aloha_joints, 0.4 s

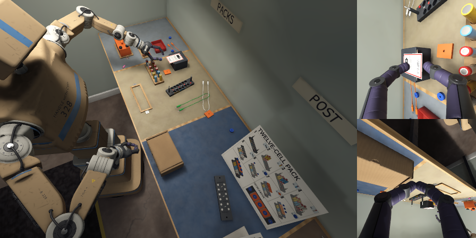R joints 63 57 -81 133 -49 -28 2, 337 -157 985, 34 50 -80, -83 56 0, 0, tips 0 -8 146, 0 5 147. L joints 43 77 -71 89 -5 -6 101, 519 512 988, 82 -10 -56, -56 -25 -79, 24, tips 0 20 146, 0 -20 147. Torso joints 602. Base. Camera 502 -524 1869, 8 50 -86, 99 -11 3
[0.753, 1.348, -1.244, 1.551, -0.095, -0.098, 1.767, 0.19, 0.000, 0.020, 0.146, 0.000, -0.020, 0.147, 1.091, 0.993, -1.412, 2.329, -0.863, -0.493, 0.037, 0.00, 0.000, -0.008, 0.146, 0.000, 0.005, 0.147, 0.602, 0.000, 0.000, 0.000]

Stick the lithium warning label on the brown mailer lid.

[0.776, 1.264, -1.244, 1.363, -0.121, 0.047, 1.705, 0.19, 0.000, 0.020, 0.146, 0.000, -0.020, 0.147, 1.091, 0.993, -1.411, 2.328, -0.863, -0.492, 0.037, 0.00, 0.000, -0.006, 0.145, 0.000, 0.001, 0.145, 0.602, 0.000, 0.000, 0.000]
